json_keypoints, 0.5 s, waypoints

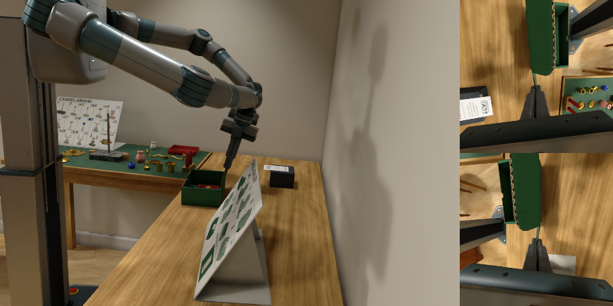R 583 40 191, -26 2 -97, 94 -23 -25, 2. L 607 349 190, -26 2 -97, -97 -1 26, 2. Base. Camera 569 -1349 610, 1 97 -26, 100 0 6
{"right": {"points": [613.9, 37.4, 306.7, 572.9, 42.1, 193.4, 593.5, 37.0, 187.9]}, "left": {"points": [637.5, 346.7, 305.8, 596.2, 348.6, 192.6, 617.4, 348.7, 187.0]}, "base": [0.0, 0.0, 0.000]}

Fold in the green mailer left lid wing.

{"right": {"points": [594.6, 47.3, 311.0, 559.9, 54.4, 195.9, 575.6, 42.5, 192.2]}, "left": {"points": [616.9, 341.8, 311.7, 581.0, 339.2, 196.8, 599.0, 347.5, 192.8]}, "base": [-0.1, 0.0, 0.000]}
